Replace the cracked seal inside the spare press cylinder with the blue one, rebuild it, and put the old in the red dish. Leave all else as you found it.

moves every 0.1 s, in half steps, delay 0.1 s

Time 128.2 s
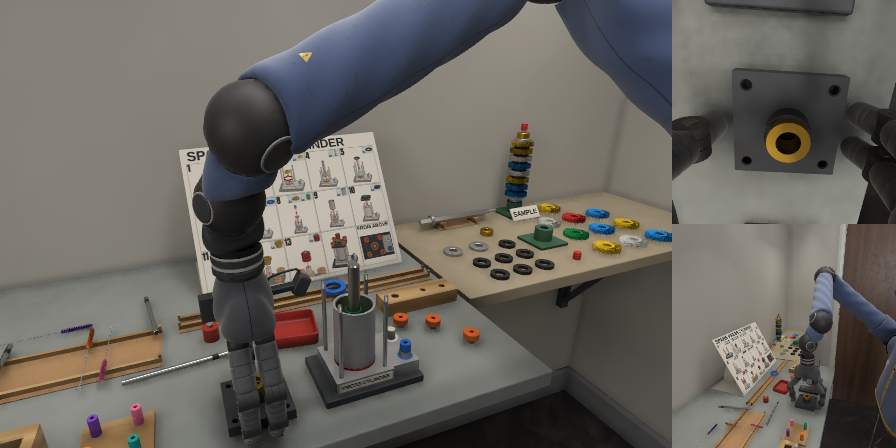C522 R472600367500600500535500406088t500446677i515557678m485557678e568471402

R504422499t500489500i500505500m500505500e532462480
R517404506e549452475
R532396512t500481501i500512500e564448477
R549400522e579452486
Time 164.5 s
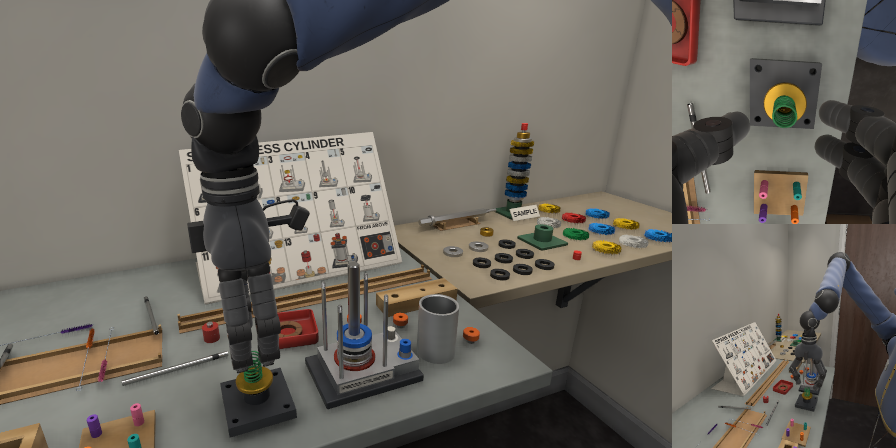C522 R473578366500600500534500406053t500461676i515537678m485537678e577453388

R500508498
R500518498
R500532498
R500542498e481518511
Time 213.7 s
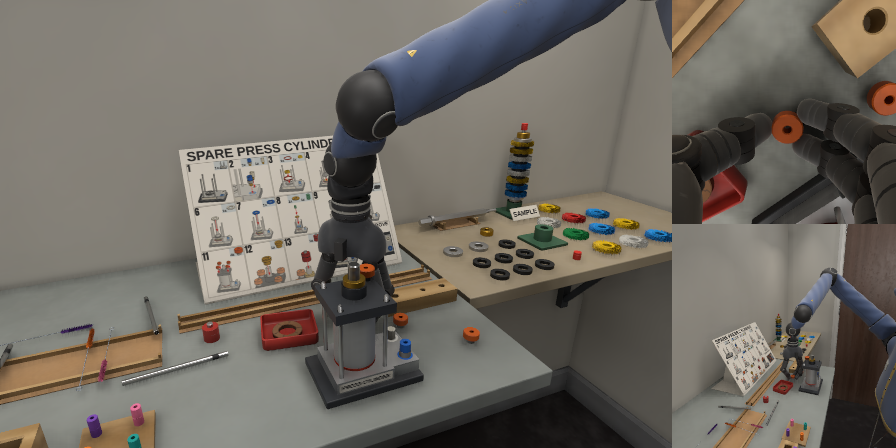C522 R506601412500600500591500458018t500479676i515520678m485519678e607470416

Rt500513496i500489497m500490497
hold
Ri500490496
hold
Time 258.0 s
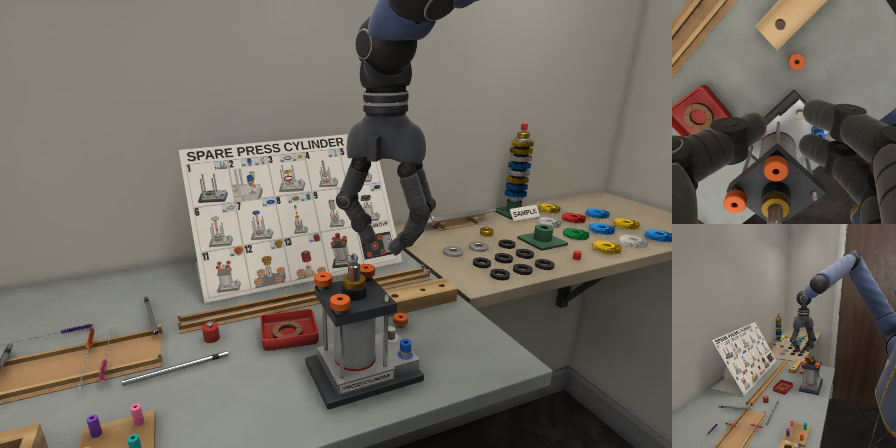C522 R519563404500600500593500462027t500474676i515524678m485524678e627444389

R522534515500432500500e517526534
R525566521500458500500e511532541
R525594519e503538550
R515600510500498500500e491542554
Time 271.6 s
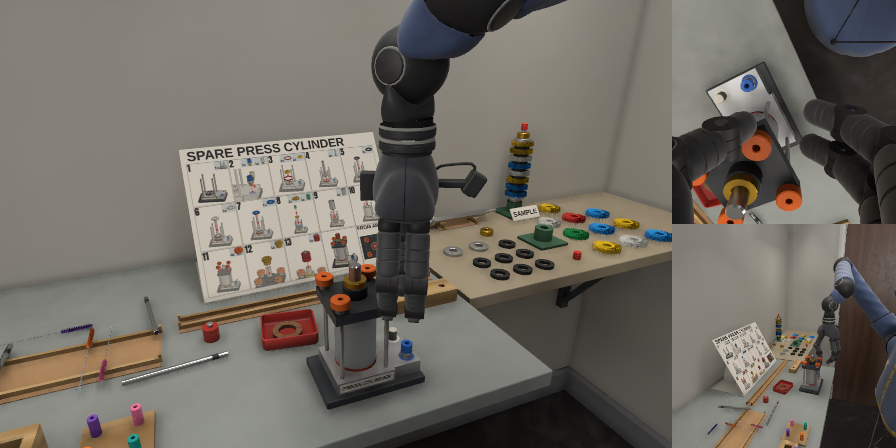C522 R520568370500600500484500401035t500467678i515525678m485524678e623454401

R517498540e532510512
R490500544t500500501e501510510
R456500530t500497501e464504505
R439498510e445498499
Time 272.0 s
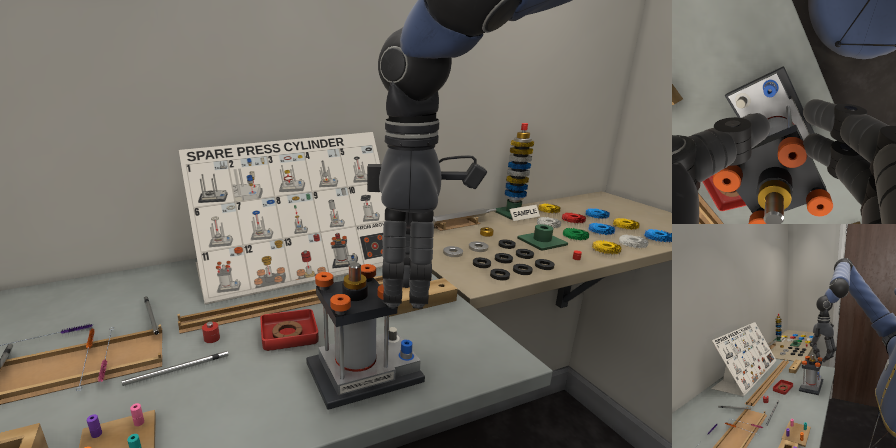C522 R521568378500600499484499401029t500476676i515525678m485531679e628455403

R450500484m500492498e451496496
R475498465m500496499e475498495
R513498458m500499500e510498497
R539498461e534500501
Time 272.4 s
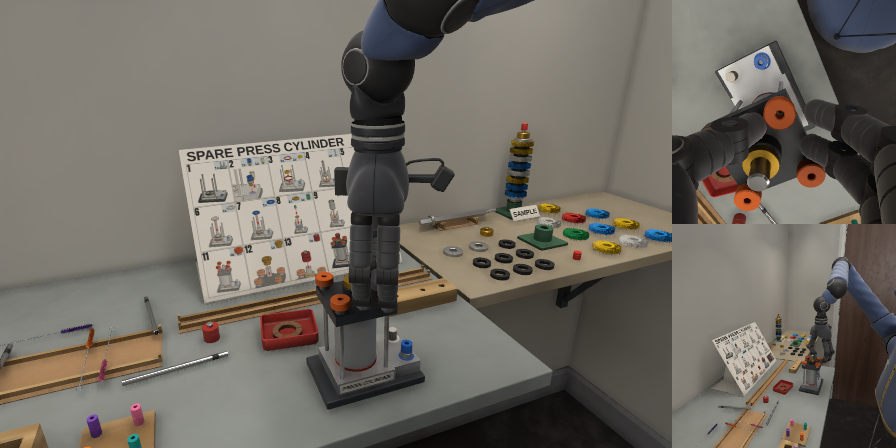C522 R513568375500600500484500401029t500473677i515525678m485524678e619454402

R536498465e529500504
R519500473t500508498
R520500497t500512498
R529498524t500512497
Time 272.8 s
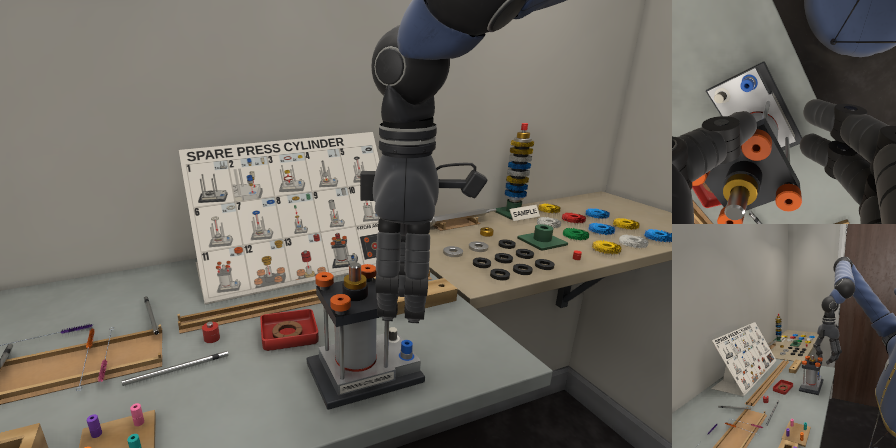C522 R520568370500600501484501401035t500467678i515525678m485525678e623453401

R516498542
R488500544t500499500e501508508
R455500528e466500500
R439498508t500497501e447498497
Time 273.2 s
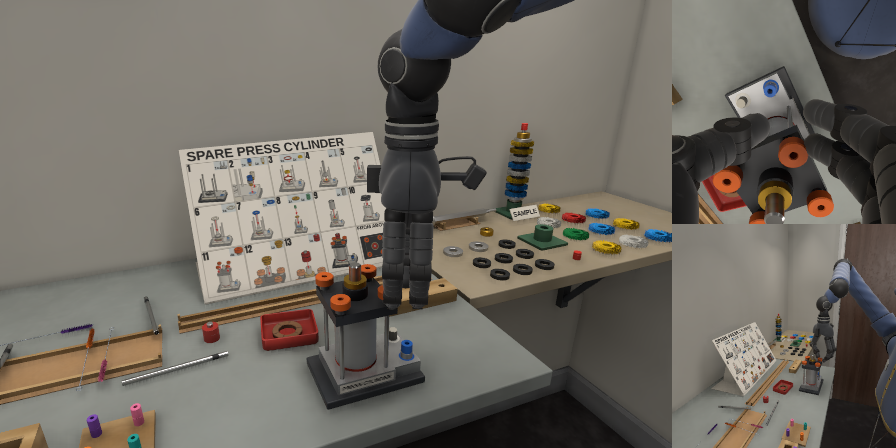C522 R521568378500600499484499401029t500476676i515525678m485531679e628455403

R450500486m500492498e453498496
R475498465m500496499e475496495
R515498458m500499500e508496499
R540496466e534500501
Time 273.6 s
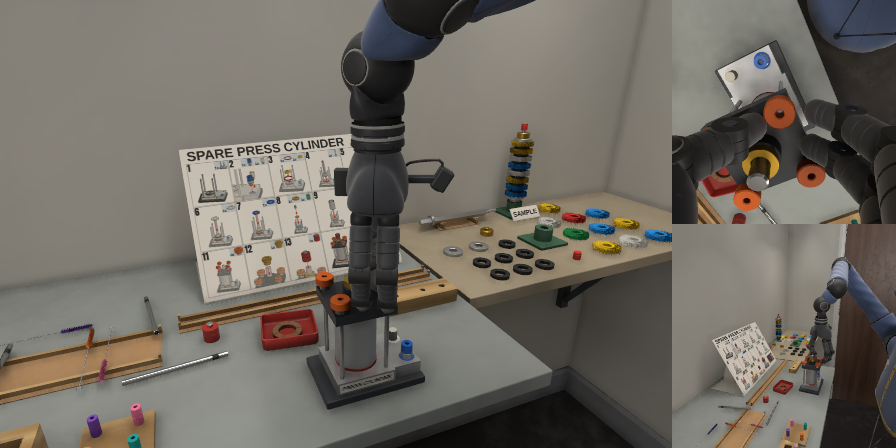C522 R513568374500600500484500401029t500473677i515525678m485524678e618454402

R524496497e525504505
R493496525t500508498e503506508
R481496523t500508498
Rt500504499
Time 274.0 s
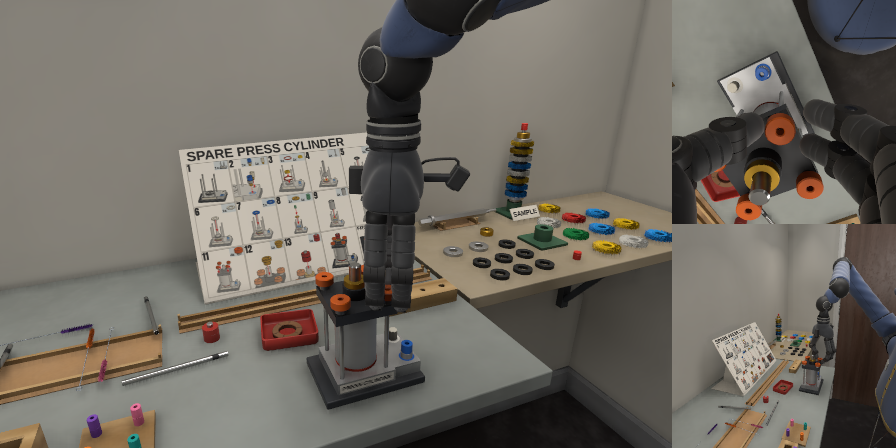C522 R516567376500600500484500401028t500474676i515525678m485524678e622454402

Rt500500501
R502496498t500498501
hold
Rt500499500
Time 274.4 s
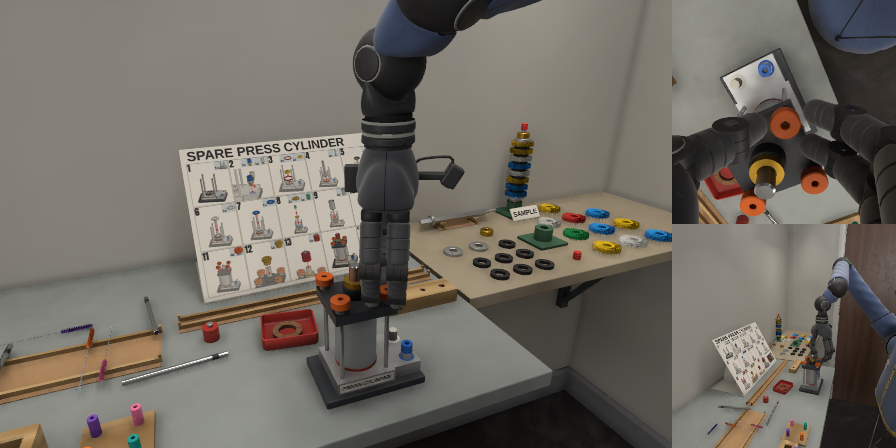C522 R516567376500600500484500401027t500475677i515525678m485524678e622454402

R500500498500482500500t500502500i500499500m500499500
R499500496500448500500t500507498i500495499m500495499
R499500496500424500500t500503499i500498499m500498499e502490488
R499502496500418500500t500507498i500494499m500494499
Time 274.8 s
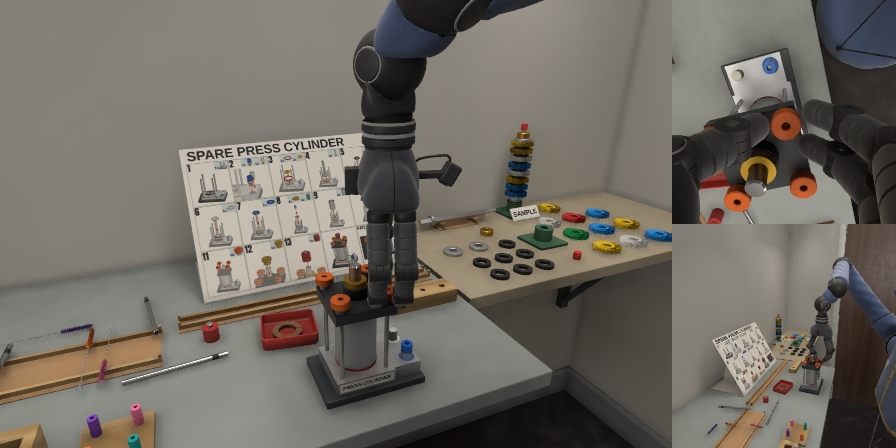C522 R516568376500600500510500400022t500478676i515522678m485522678e622454402

R497500496500436500500t500498501i500496501m500496501
R498500500500466500500i500497501m500497501
Ri500501501m500496501
R498498498500502500500t500502500i500498499m500499499
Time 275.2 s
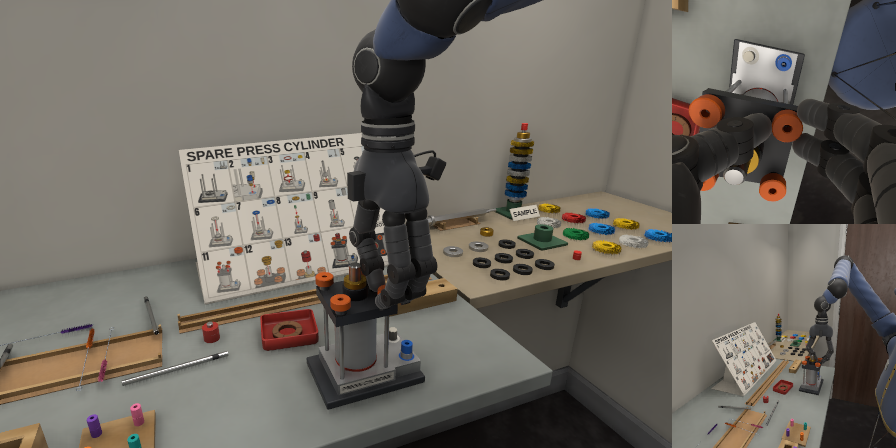C522 R516568376500600500547500412018t500479676i515520679m485518678e622452399

R498498498500526500500t500507498i500493498m500495498e503502504
R498500500500564500500t500513495i500489496m500491496
R500498500502588500500t500508497i500492497m500494498e502516518
R502498500502596500500t500509497i500491497m500494498
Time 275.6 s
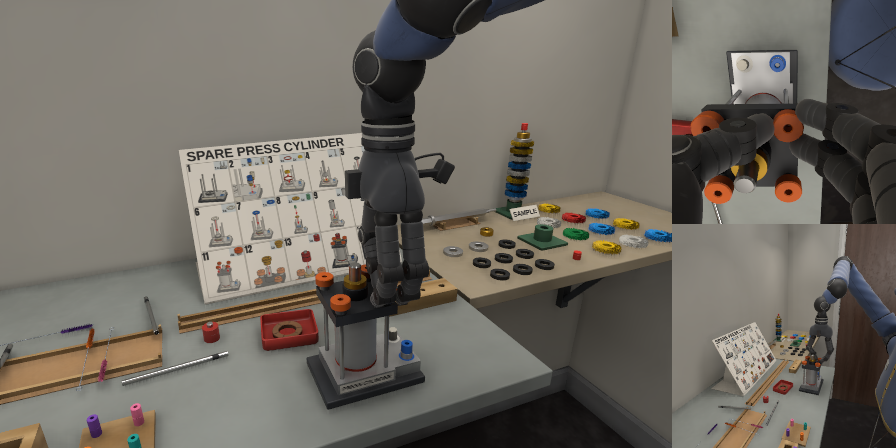C522 R516568377500600499517499401013t500481675i515518678m485516677e622453400

R502498498500598500500t500510496i500490496m500492497e503516520
R500498498500598500500t500510496m500493497
R500498498500586500500t500510496m500492497
R500498498500550500500
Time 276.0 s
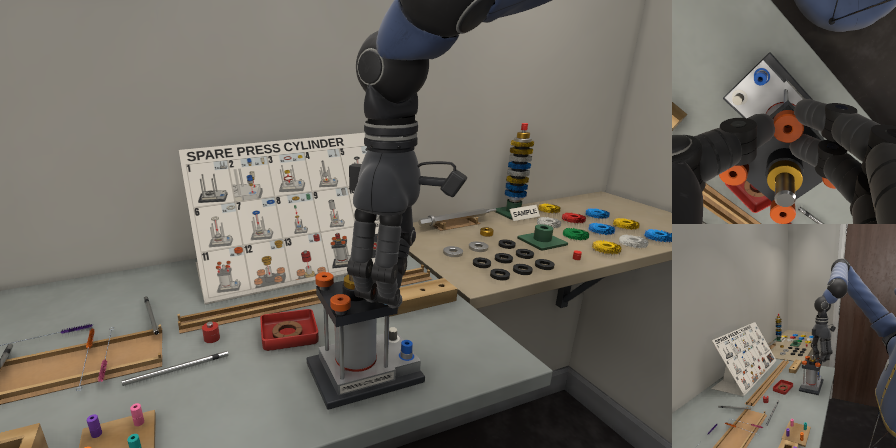C522 R517568377500600500448500415013t500481675i515517677m485516677e622456404

Re500500498
hold
hold
Rt500507497i500494498m500495498
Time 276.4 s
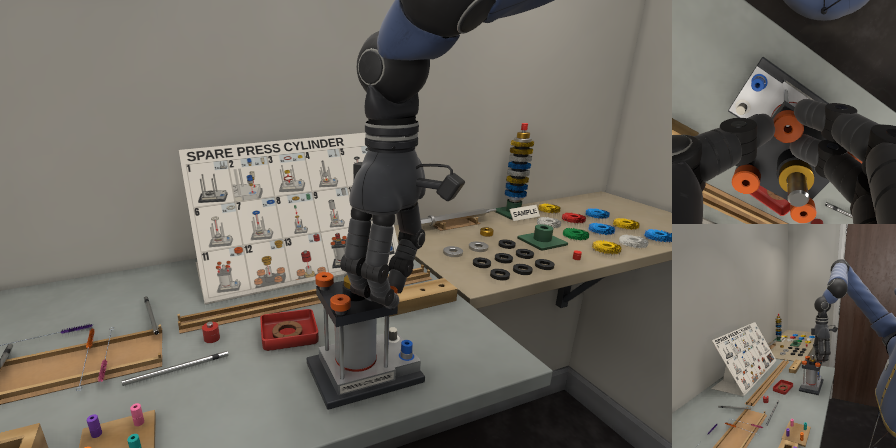C522 R517568377500600500437499422013t500482675i515517677m485516677e622457405

Rt500502500i500499500m500499500
Rt500499500i500501500m500501500
Rt500498500i500502500m500502500
Rt500497500i500504500m500503500
Rt500496500m500503500
Rt500498500i500503500m500503500
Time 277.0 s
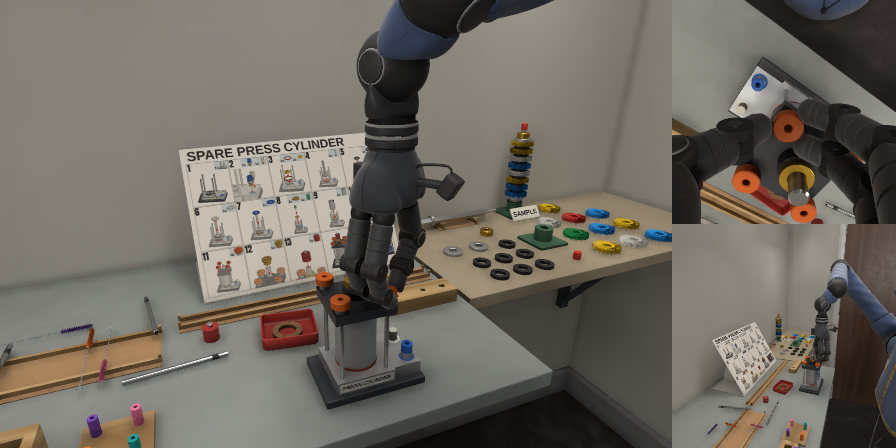C522 R517568377500600500437499422019t500478676i515521678m485519677e622457405

hold
Rm500502500
Rt500499500i500501500m500502500
R499494496t500498500i500501500m500502500
R497480496i500501500m500502500
R498460498i500501500
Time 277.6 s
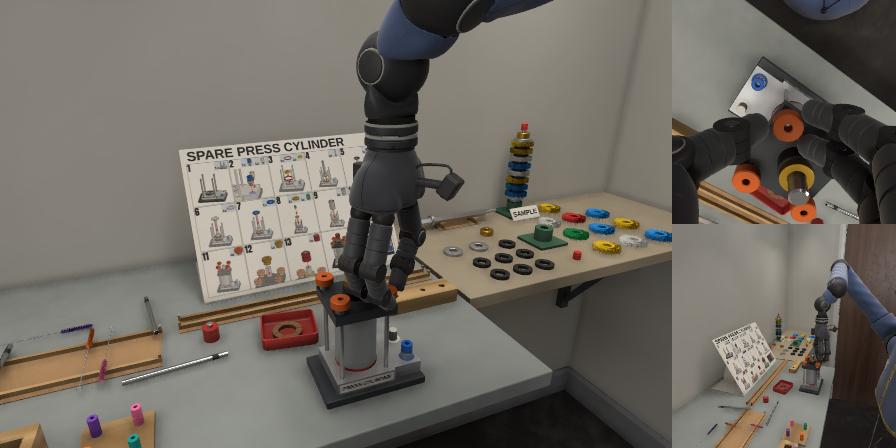C522 R517568377500600500437499422024t500476676i515523678m485523677e622457405

R496434499t500499501
R484420504500502498500e505470461
R454424516500504498500e472468459
R421450529500506500500e438480472
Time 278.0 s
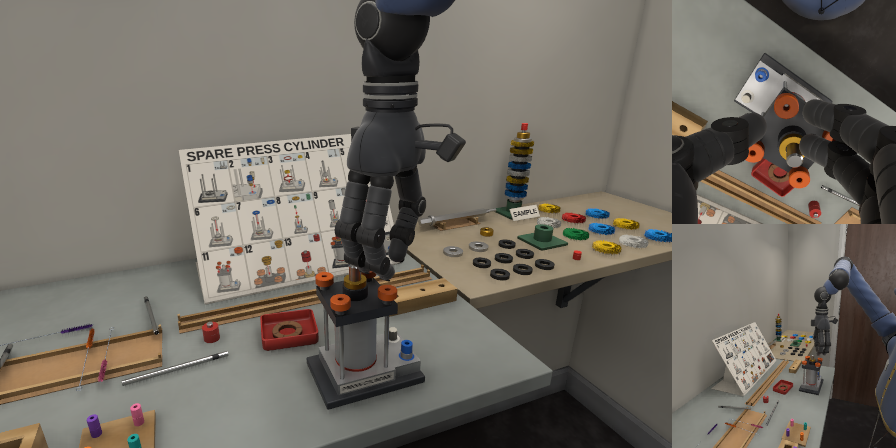C522 R515555377499600499437499423027t500474677i515524678m485524678e624452399

R402496537502512500500
R399536542502514500500
R399554542502512500500
R400556539502512500500e399536515
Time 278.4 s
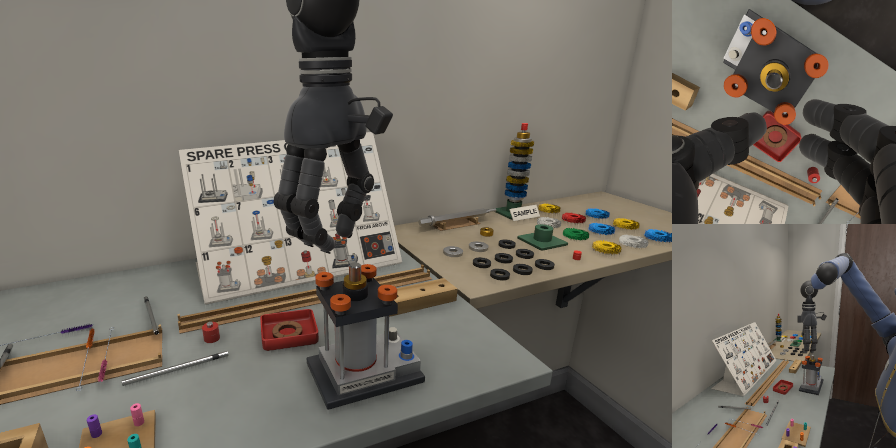C522 R496552385500600499431500428027t500474677i515524678m485524678e607451397

R400556537502512502500e401538511
R400556537502512502500e405542511
R398558538502512502500e402548509
R398560538502512502500e402552505
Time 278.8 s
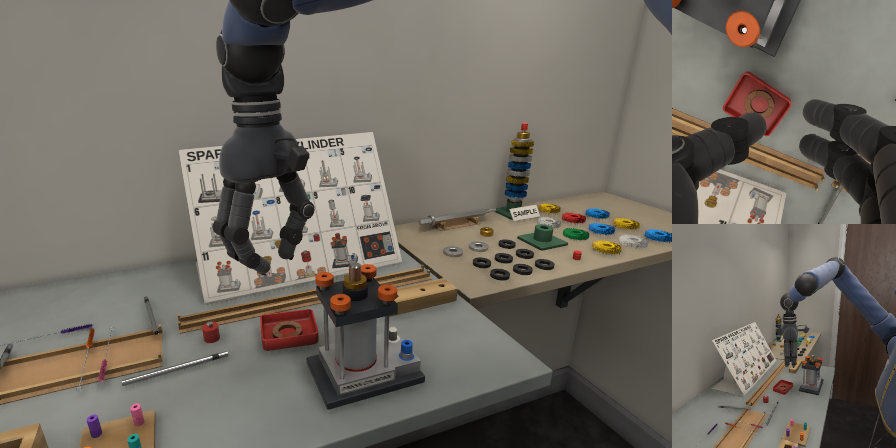C522 R475564394501600499425500434027t500474677i515524678m485524678e584459398

R400562539502512502500e404556503
R410566534503512504500e412558504
R435572525
R459572513
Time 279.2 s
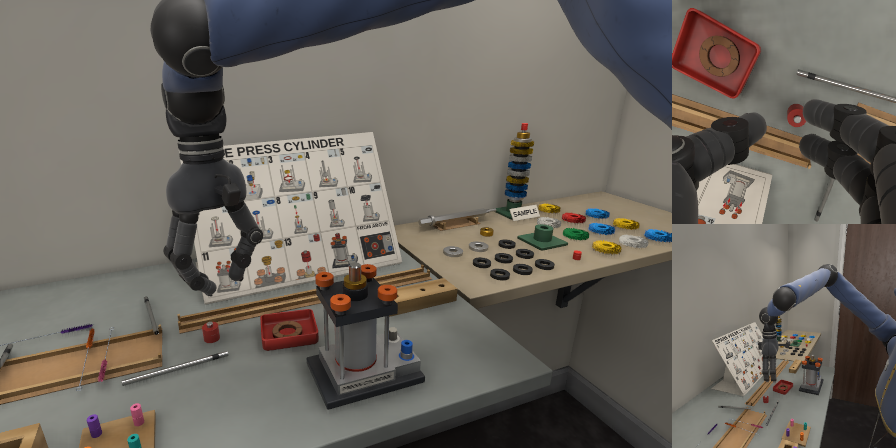C522 R453578403501600498419500441027t500474677i515524678m485524678e563470398

R483558506
R496538501502502502500
R500516498
hold
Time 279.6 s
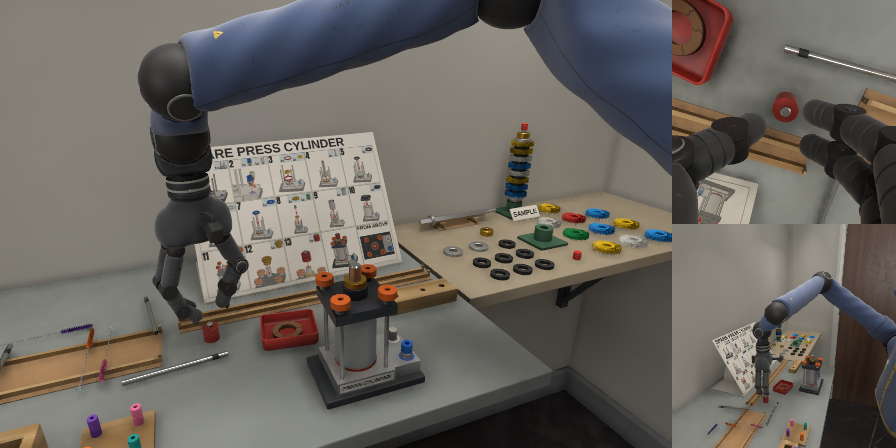C522 R448590405500600499418500442027t500474677i515524678m485524678e557478401

hold
hold
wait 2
R502500498
hold
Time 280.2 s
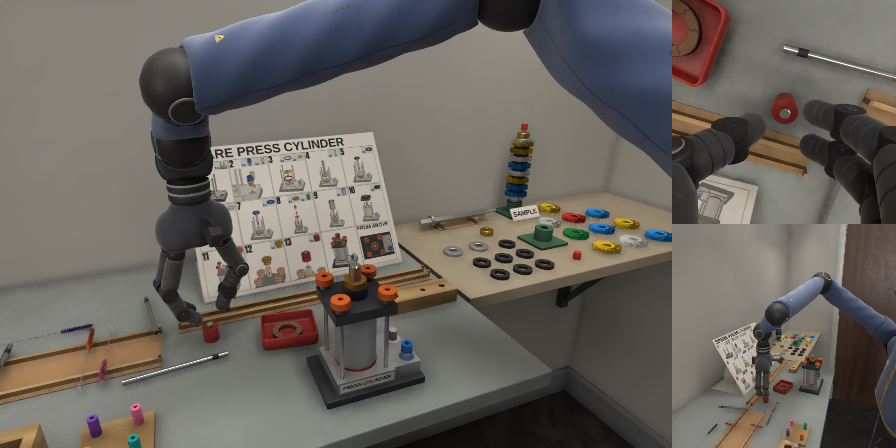C522 R448591405500600500418500443027t500474677i515524678m485524678e557479402

hold
R501508496
R501520496
R502532498500498500500
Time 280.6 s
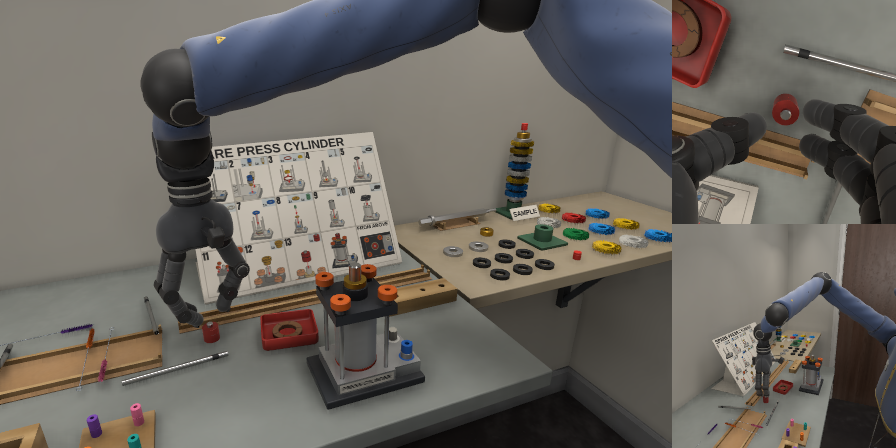C522 R448592405500600500418500443027t500474677i515524678m485524678e557479402

R500538498e489520510
R500534498
R502522498t500505500i500496500m500497501
R502510498i500495500m500496501
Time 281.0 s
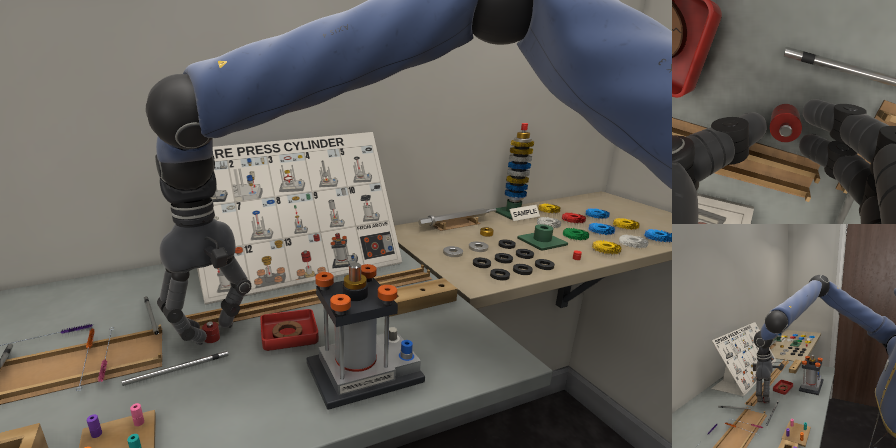C522 R448600405500600500419500442027t500474677i515524678m485524678e556483404

Rt500505500m500496500
R500498498t500505500i500495500m500494500
Rt500500499i500495500m500494500
Rt500499500i500500499m500498500
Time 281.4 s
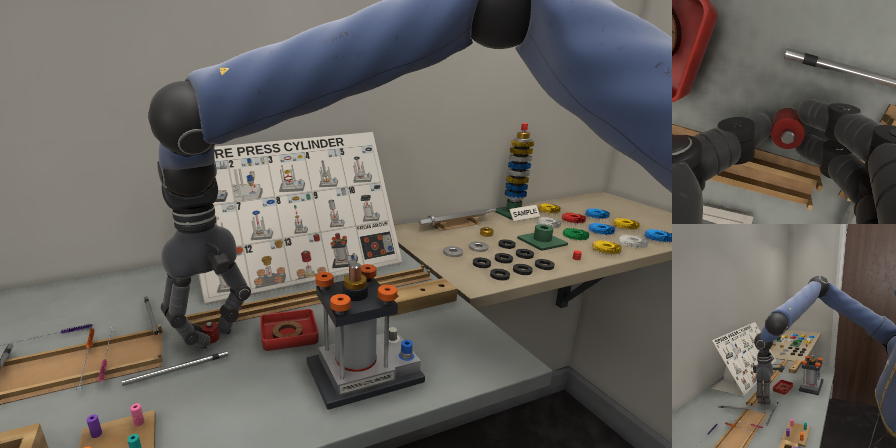C522 R448601405500600500419500442018t500479677i515520678m485520678e556484405

Rt500512496i500492497m500492497
Rt500525490i500485494m500485494
Rt500532484i500478491m500478490
hold
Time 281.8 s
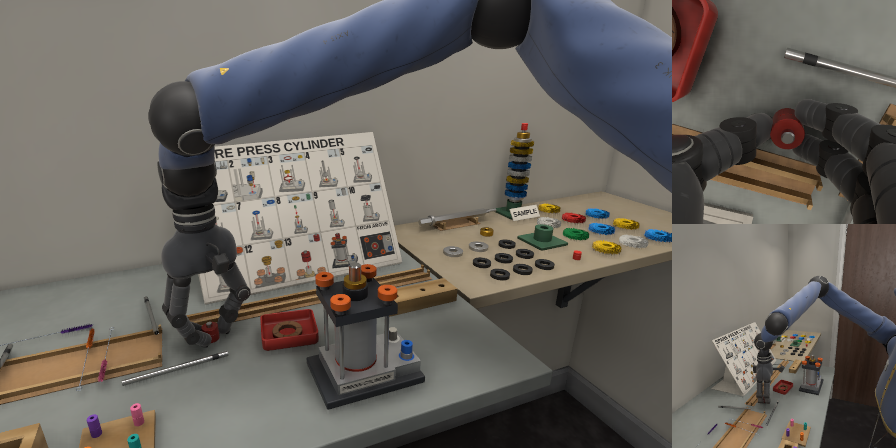C522 R448601405500600500419500442014t500481676i515518677m485518678e556484405

Ri500477490m500477489
Rt500528486m500476489
hold
R500496498
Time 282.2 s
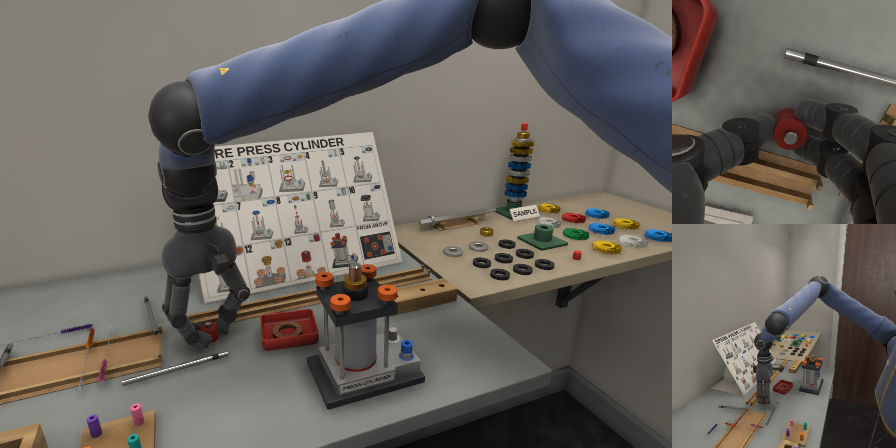C522 R448601405500600500419500442012t500483676i515518677m485518678e556484405

R500482498
R500466498
R504440497
R509420495
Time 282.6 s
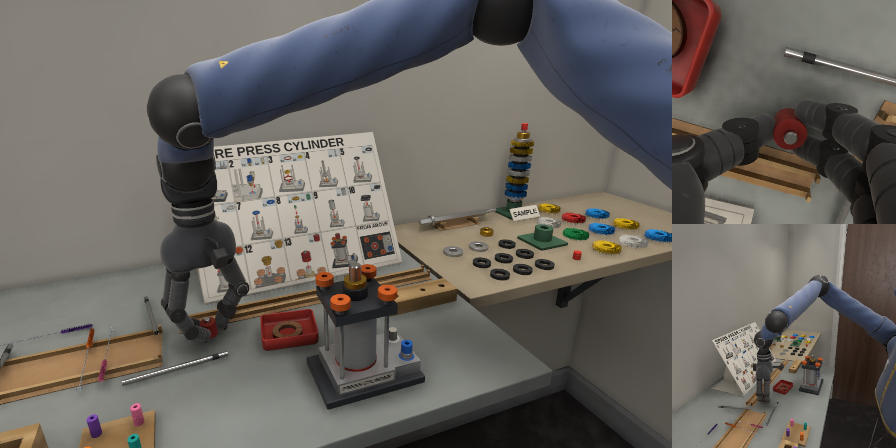C522 R448598405500600500419500442012t500483676i515518677m485518678e556482404

R523400489e528444470
R540394483500502498500
R559400474500508498500
R576416468500512500500
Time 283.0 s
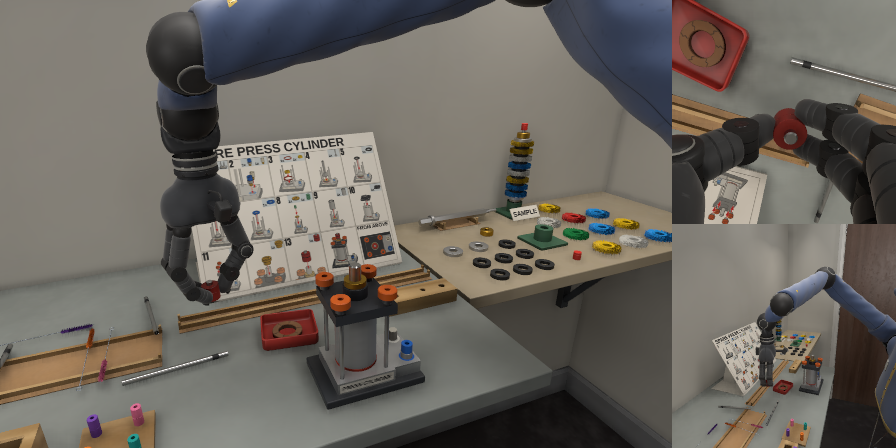C522 R453578403500600500418500442012t500483676i515518677m485518678e564470399

R590432464500514498500
R597444459500514498500e590464506
R601450456498514498500e594468508
R605452456498514498500e596472508
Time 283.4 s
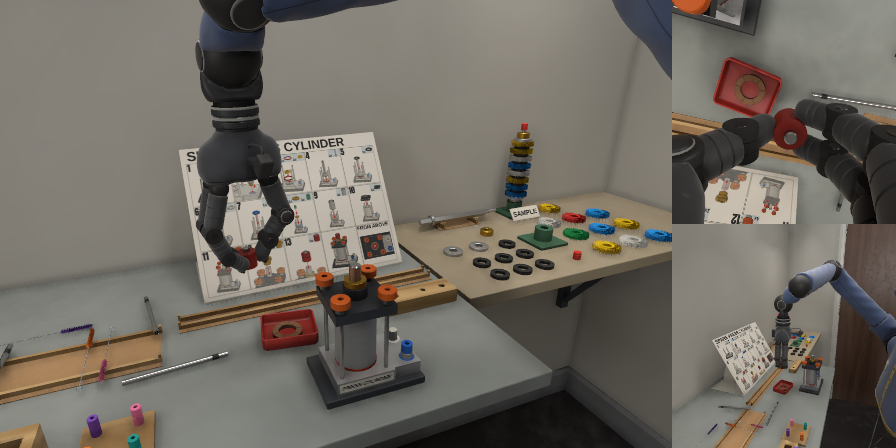C522 R472563396499600501413500450012t500483676i515518677m485518678e583461400

R603454456498514498500
R599454457498512498500e593476498
R590460462499512496500e585460471
R576470466499512496500e572466468
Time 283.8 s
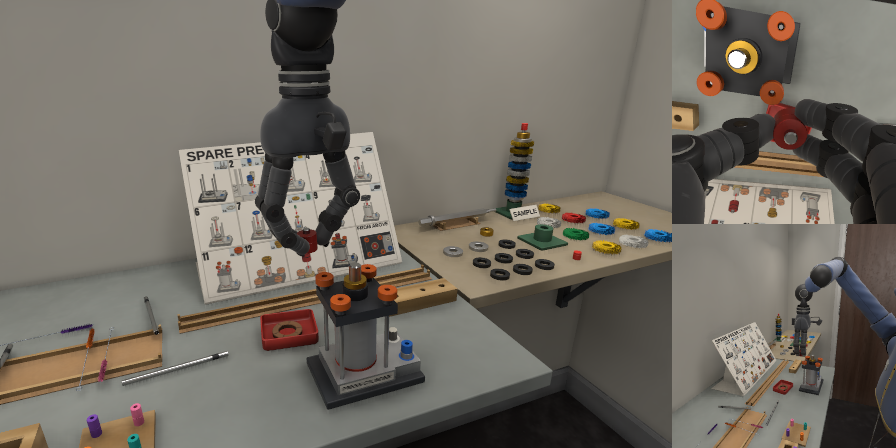C522 R495553386498600500409499459012t500483676i515518677m485518678e606455401

R549492475e545490492
R525512489e519506510
R508514497e504508512
Re501504506
